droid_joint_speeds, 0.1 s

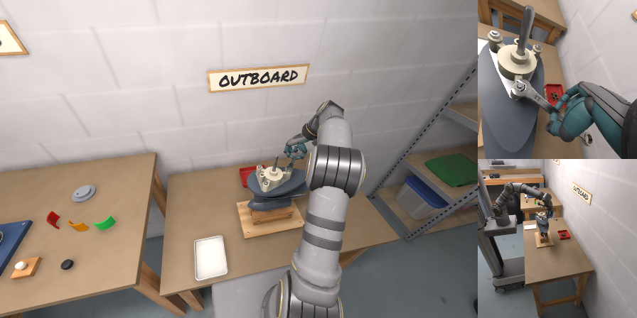R joints 24 34 -9 72 30 74 -82, 499 -182 302, -22 -11 -97, 70 67 -24, 3, tips 15 27 91, 16 48 92, 6 38 53. Torso joints 541. Base. Head -12 44. Camera 20 141 818, 70 -15 -69, -21 -98 0

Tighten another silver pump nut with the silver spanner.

[0.00, 0.00, 0.00, 0.00, 0.00, 0.00, 0.00, 1.00, 0.000, 0.000, 0.000, 0.000, 0.000, 0.000, 0.000, 0.000, 0.000, 0.000, 0.000, 0.000, 0.00, 0.00, 0.00]
